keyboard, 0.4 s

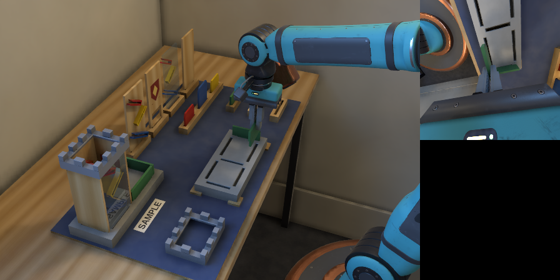R 122 724 1039, 1 100 1, -93 0 38, 5. Camera 842, 0 60 80, 100 0 0

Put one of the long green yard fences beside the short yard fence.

> a3 f19 s6 x5
